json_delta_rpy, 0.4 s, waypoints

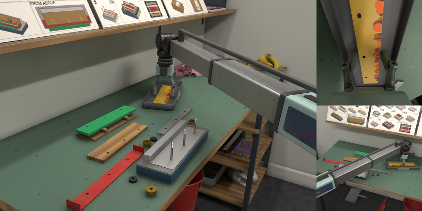R 878 -589 18, 0 0 -100, -93 -36 0, 65. Base. Camera 235 565 469, 47 -81 -36, -86 -51 3

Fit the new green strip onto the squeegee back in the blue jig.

{"arm": {"position": {"x": -4.6, "y": -0.4, "z": 49.6}, "rotation": {"roll": 6.2, "pitch": -15.6, "yaw": -0.9}}, "base": {"forward": 0.0, "left": 0.1, "turn_left": 0.0}}
